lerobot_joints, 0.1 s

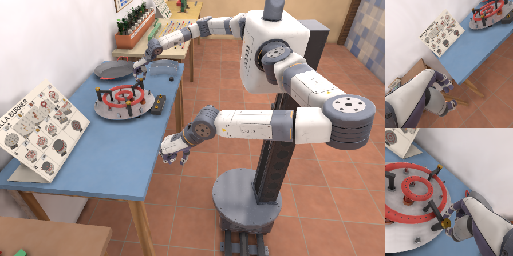R joints 66 56 -81 79 54 -47 44, 660 -388 115, 0 0 -100, 99 -14 0, 6, tips 5 32 124, 25 60 126, 6 45 69, -10 42 61, -22 41 55. L joints 65 101 -78 122 85 -40 4, 420 410 223, 0 -1 -100, -94 34 0, 25, tips 15 -27 124, 24 -67 126, 7 -67 126, -10 -40 66, -21 -40 60. Torso joints 767. Base. Camera 380 981 819, -2 -78 -63, -100 3 -1
{"right_j1.pos": 66.3, "right_j2.pos": 55.9, "right_j3.pos": -81.3, "right_j4.pos": 79.1, "right_j5.pos": 53.5, "right_j6.pos": -46.5, "right_j7.pos": 44.1, "right_grip.pos": 6, "right_thumb_x.pos": 4.8, "right_thumb_y.pos": 32.3, "right_thumb_z.pos": 124.1, "right_index_x.pos": 24.9, "right_index_y.pos": 60.5, "right_index_z.pos": 125.8, "right_middle_x.pos": 6.2, "right_middle_y.pos": 45.3, "right_middle_z.pos": 69.3, "right_ring_x.pos": -9.8, "right_ring_y.pos": 42.0, "right_ring_z.pos": 61.2, "right_little_x.pos": -21.7, "right_little_y.pos": 41.4, "right_little_z.pos": 55.5, "left_j1.pos": 64.9, "left_j2.pos": 100.7, "left_j3.pos": -77.7, "left_j4.pos": 122.4, "left_j5.pos": 85.4, "left_j6.pos": -40.1, "left_j7.pos": 3.8, "left_grip.pos": 26, "left_thumb_x.pos": 14.8, "left_thumb_y.pos": -26.7, "left_thumb_z.pos": 124.3, "left_index_x.pos": 23.8, "left_index_y.pos": -66.8, "left_index_z.pos": 125.5, "left_middle_x.pos": 6.8, "left_middle_y.pos": -66.6, "left_middle_z.pos": 125.6, "left_ring_x.pos": -9.8, "left_ring_y.pos": -39.9, "left_ring_z.pos": 66.0, "left_little_x.pos": -21.2, "left_little_y.pos": -39.5, "left_little_z.pos": 59.5, "t1.pos": 767.1, "forward.pos": 0.0, "left.pos": 0.0, "turn_left.pos": 0.0}

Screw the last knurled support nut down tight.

{"right_j1.pos": 66.3, "right_j2.pos": 55.9, "right_j3.pos": -81.4, "right_j4.pos": 79.1, "right_j5.pos": 53.5, "right_j6.pos": -46.6, "right_j7.pos": 44.2, "right_grip.pos": 0, "right_thumb_x.pos": 15.9, "right_thumb_y.pos": 39.9, "right_thumb_z.pos": 121.7, "right_index_x.pos": 18.8, "right_index_y.pos": 53.0, "right_index_z.pos": 122.7, "right_middle_x.pos": 6.2, "right_middle_y.pos": 45.2, "right_middle_z.pos": 68.4, "right_ring_x.pos": -9.8, "right_ring_y.pos": 41.9, "right_ring_z.pos": 61.3, "right_little_x.pos": -21.1, "right_little_y.pos": 41.4, "right_little_z.pos": 54.7, "left_j1.pos": 64.9, "left_j2.pos": 100.7, "left_j3.pos": -77.7, "left_j4.pos": 122.4, "left_j5.pos": 85.4, "left_j6.pos": -40.1, "left_j7.pos": 3.9, "left_grip.pos": 26, "left_thumb_x.pos": 14.8, "left_thumb_y.pos": -26.4, "left_thumb_z.pos": 124.5, "left_index_x.pos": 23.9, "left_index_y.pos": -66.8, "left_index_z.pos": 125.6, "left_middle_x.pos": 6.8, "left_middle_y.pos": -66.6, "left_middle_z.pos": 125.6, "left_ring_x.pos": -9.8, "left_ring_y.pos": -39.9, "left_ring_z.pos": 65.8, "left_little_x.pos": -21.5, "left_little_y.pos": -39.6, "left_little_z.pos": 59.0, "t1.pos": 767.1, "forward.pos": 0.0, "left.pos": 0.0, "turn_left.pos": 0.0}
